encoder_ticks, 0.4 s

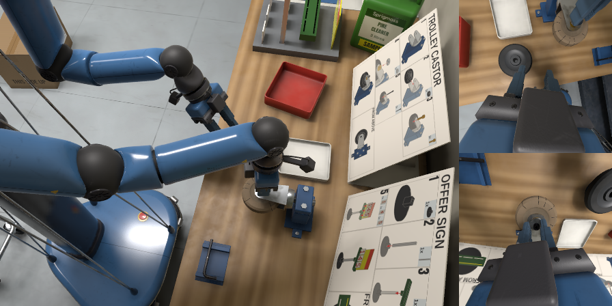R joints -27 39 53 0 -93 -167, 591 50 124, -1 0 -100, -25 97 0, 22. L joints 2 -12 119 13 -73 -21, 475 180 136, 54 -19 -82, -34 -94 0, 42. Torso joints 845. Base. Camera 615 -342 962, -13 48 -87, 98 21 -3
1736,2493,2653,2049,994,149,22,2066,1906,3396,2191,1216,1804,42,845,0,0,2048

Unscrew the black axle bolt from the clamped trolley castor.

1736,2492,2656,2051,994,431,22,2066,1907,3396,2190,1216,1805,42,845,0,0,2048
